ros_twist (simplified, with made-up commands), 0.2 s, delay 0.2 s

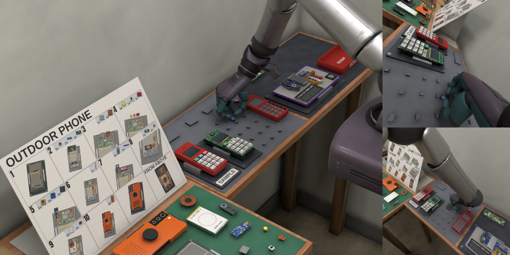R 562 -61 9, 0 0 -100, 41 91 0, 3, tips 17 33 106, 18 59 108, 6 43 74, -10 40 66, -21 39 60. Base. Camera -335 1189 1071, 52 -62 -58, -78 -63 -2

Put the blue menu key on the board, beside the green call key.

twist: {linear: {x: 0.000, y: 0.000, z: 0.000}, angular: {x: 0.00, y: 0.00, z: 0.00}}
gripper: {position: 0.001}
thumb: {thumb_x: 0.000, thumb_y: -0.003, thumb_z: -0.005}
index: {index_x: 0.001, index_y: -0.002, index_z: 0.002}
middle: {middle_x: 0.000, middle_y: 0.000, middle_z: 0.000}
ring: {ring_x: 0.000, ring_y: 0.000, ring_z: -0.002}
little: {little_x: 0.003, little_y: 0.002, little_z: -0.006}
cmd_vel: {linear: {x: 0.000, y: 0.000}, angular: {z: 0.00}}
